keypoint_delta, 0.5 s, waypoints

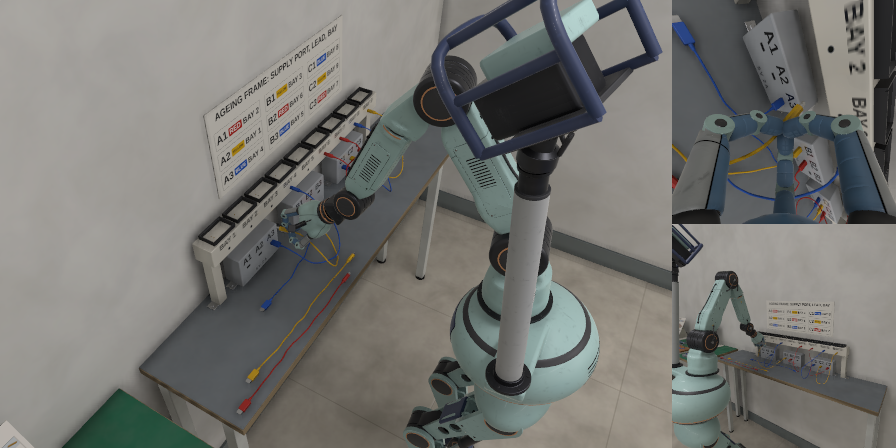R -117 1022 1047, -63 71 31, -4 -44 90, 0, tips 0 -9 133, 5 3 130, -7 6 134. Base. Camera 1178, 0 69 72, 100 0 0

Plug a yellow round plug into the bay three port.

R480478530524507527533504534t500513491i487493490m517489485 B500500500
